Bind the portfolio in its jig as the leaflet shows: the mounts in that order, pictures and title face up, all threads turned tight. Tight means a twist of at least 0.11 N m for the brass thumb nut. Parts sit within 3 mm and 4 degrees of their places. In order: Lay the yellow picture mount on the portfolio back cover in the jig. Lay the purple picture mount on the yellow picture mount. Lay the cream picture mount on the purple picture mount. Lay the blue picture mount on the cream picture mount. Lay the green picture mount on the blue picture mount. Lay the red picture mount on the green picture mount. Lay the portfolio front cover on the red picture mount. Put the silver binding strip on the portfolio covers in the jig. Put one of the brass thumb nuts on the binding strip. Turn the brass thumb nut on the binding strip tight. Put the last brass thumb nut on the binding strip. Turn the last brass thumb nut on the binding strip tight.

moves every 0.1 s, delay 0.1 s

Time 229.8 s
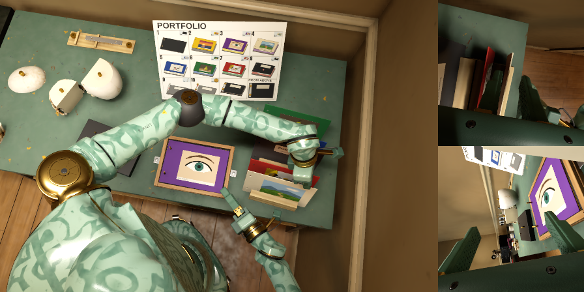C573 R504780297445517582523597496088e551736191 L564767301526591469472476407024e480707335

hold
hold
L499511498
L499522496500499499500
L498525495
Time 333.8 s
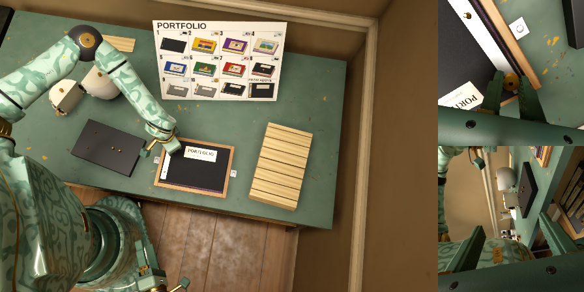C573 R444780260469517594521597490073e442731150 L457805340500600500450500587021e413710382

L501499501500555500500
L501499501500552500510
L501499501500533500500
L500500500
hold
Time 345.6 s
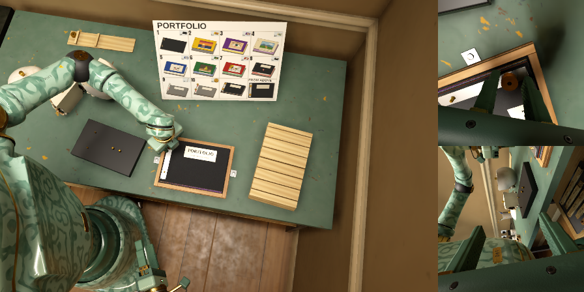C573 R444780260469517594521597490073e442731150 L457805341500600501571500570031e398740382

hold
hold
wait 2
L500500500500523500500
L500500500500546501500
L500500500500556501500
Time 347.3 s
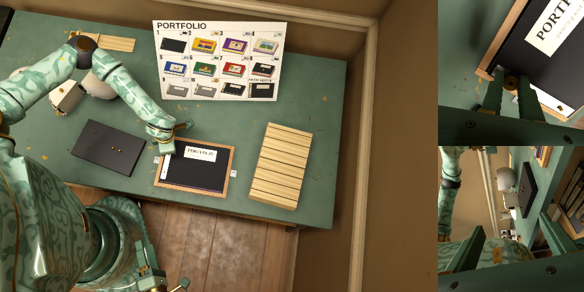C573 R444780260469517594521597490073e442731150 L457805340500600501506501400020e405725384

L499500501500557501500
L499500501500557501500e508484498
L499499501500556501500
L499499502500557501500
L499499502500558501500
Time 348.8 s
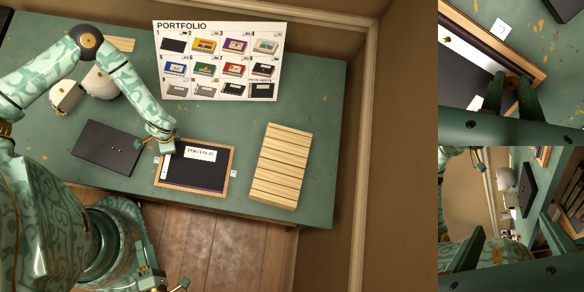C573 R444780260469517594521597490073e442731150 L456805340499600500490500599020e414707380

L501499501500534500500
L501499501501514500500
hold
L500500499500496500500
L499500499500477499500
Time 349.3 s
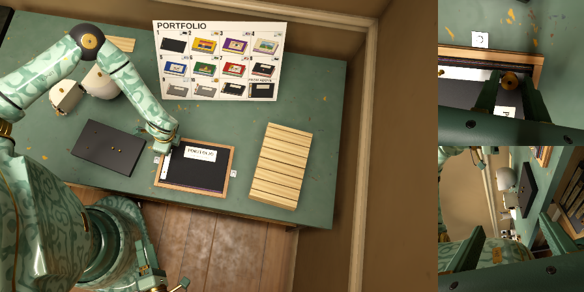C573 R444780260469517594521597490073e442731150 L457805341499600501530499595030e416705379

L499500500500456499500
L499499501500446500500
L500499500500443500500
L500500500501443499500
L500500500501444499500
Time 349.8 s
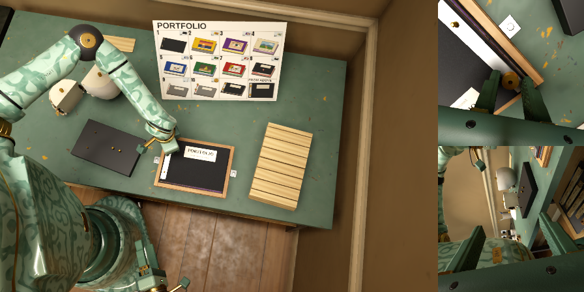C573 R444780260469517594521597490073e442731150 L457805341499600501450499587030e414708381

L499500500500444499500
L500500500500444499500
L500500500500443500500
L500499500500443500500
L499499500500444499500
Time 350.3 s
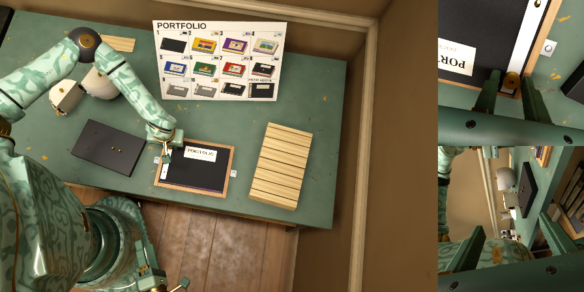C573 R444780260469517594521597490073e442731150 L457805341499600500400499501030e411714383

L499500500501445499500
L499500499501443499500
L500500499500444499500
L500500500500444499500
L500500501500444500500
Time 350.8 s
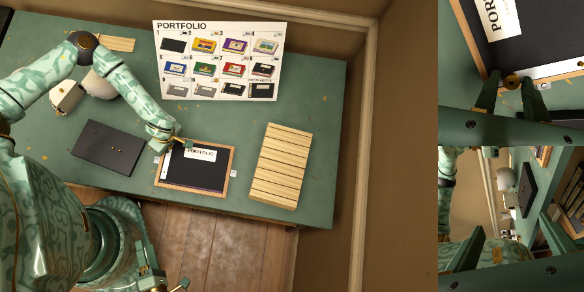C573 R444780260469517594521597490073e442731150 L457805340500600500446500416030e407720384

L500500500501443500500
L500500500501444499500e496509500
L500499499501444499500
L499499500500444499500
L499500500500444499500
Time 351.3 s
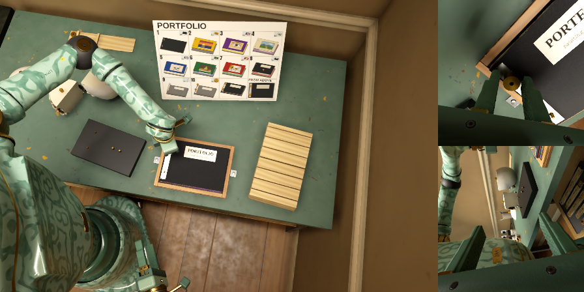C573 R444780260469517594521597490073e442731150 L457805340500600501545501411030e405725384

L500500500500444500500
L500500500500444500500
L500500500501444500500
L499500500501444499500
L499500500501447499500
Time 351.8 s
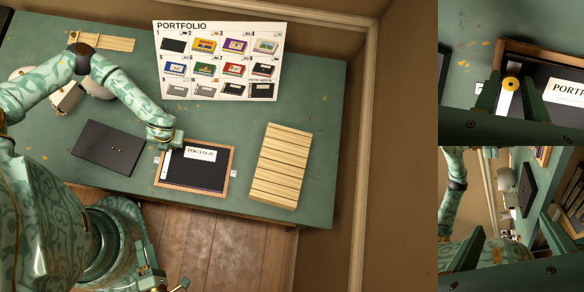C573 R444780260469517594521597490073e442731150 L457805341500600501600501492030e401733384

L499500500500466500500
hold
L500499500500498500500
L500500500500500500481
hold
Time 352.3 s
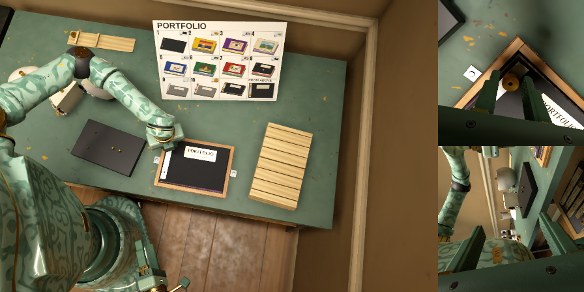C573 R444780260469517594521597490073e442731150 L457805341500600500595500532030e399736383

hold
hold
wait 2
L500500500500521500500
L500500500500542500500
L500500500500551500500
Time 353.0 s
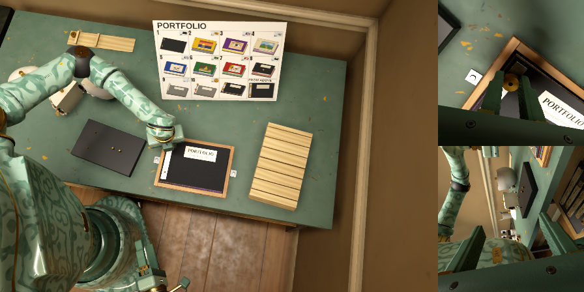C573 R444780260469517594521597490073e442731150 L457805341500600500599500512021e400736383

L499500500500550500500
L499500500500551500500
L499500500500551501500
L499500500500552501500
L499500500500551501500
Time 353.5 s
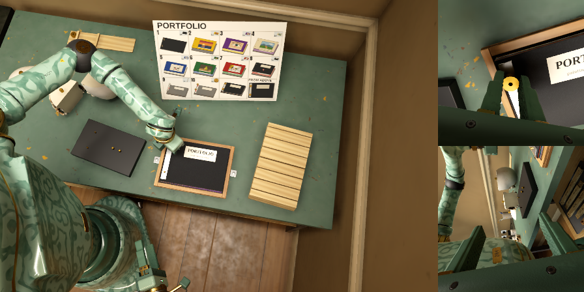C573 R444780260469517594521597490073e442731150 L457805341500600501569500428021e403729384

L498500500500551501500
L498500500500550501500
L499500501500550501500
L499500501500550501500
L499500501500542501500
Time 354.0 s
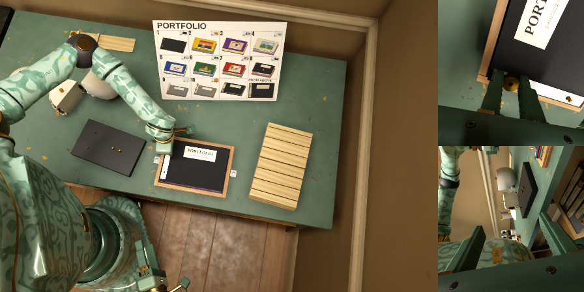C573 R444780260469517594521597490073e442731150 L457805340500600500484500401021e406724384

L499500501500533501500
L499500502500529501500
L499500502500527501500e505490499
L499499502500521501500
L499500502500514501500
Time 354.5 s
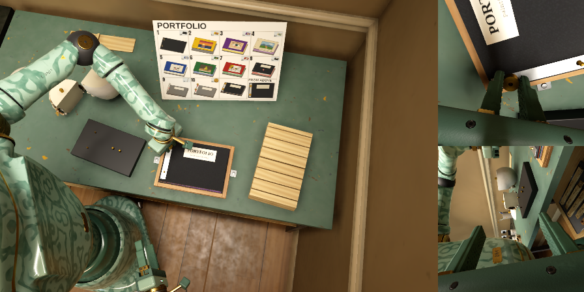C573 R444780260469517594521597490073e442731150 L457805340500600500433500426021e408719384

L500500501500498500500
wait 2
L500500500
hold
L500500500500500500500
L500500500500504500500
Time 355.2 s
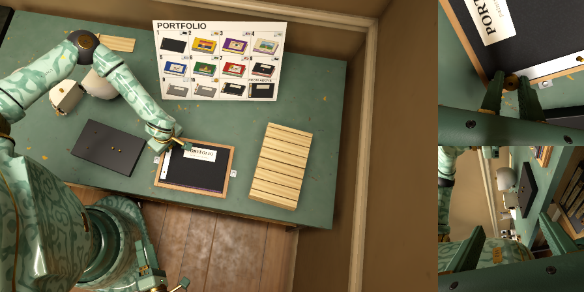C573 R444780260469517594521597490073e442731150 L457805340500600500432500427020e408719384

L500500500500508500500
L500500500500507500500
L500500500500504500500
hold
hold
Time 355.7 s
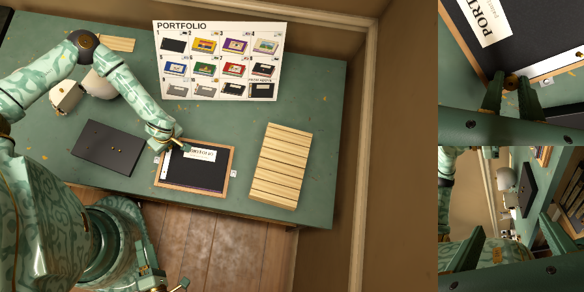C573 R444780260469517594521597490073e442731150 L457805340500600500427500432020e408718384

L500500500500501500513
hold
hold
hold
L500493500
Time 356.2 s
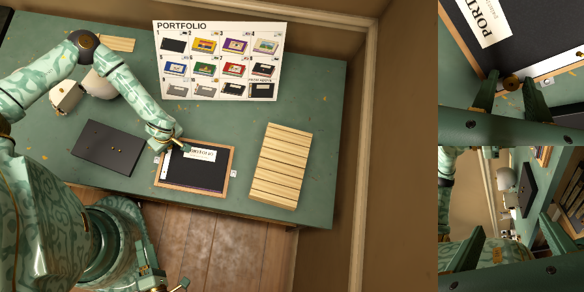C573 R444780260469517594521597490073e442731150 L457805340500600500426500433033e408718384

L500481500
L496471504500499500503
L488467513500498500500
L478469523500496500500
L470474532500494500500
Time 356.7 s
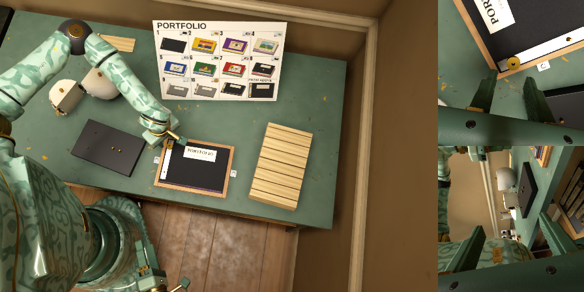C573 R444780260469517594521597490073e442731150 L454793344501600500427501431036e405712388

L465478538500493501500
L463479540500493501500
L463479540500493501500
L463479540500494501500
L463479539500494501500
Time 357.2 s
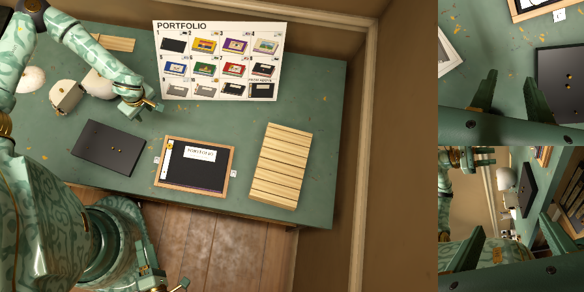C573 R444780260469517594521597490073e442731150 L436781363501600500436501423036e380704400

L463479540500493501500
L464481540500493501500
L463484540501493501500
L462487542501493501500
L461490542500493501500
